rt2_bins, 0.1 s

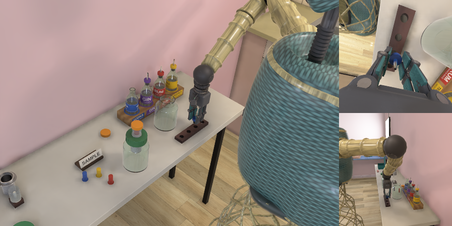R 472 -243 74, 0 1 -100, 98 -20 0, 29. Base. Camera -39 1032 1197, 35 -69 -63, -85 -51 8

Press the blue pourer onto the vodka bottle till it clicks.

0 134 130 146 128 128 128 255 128 128 128
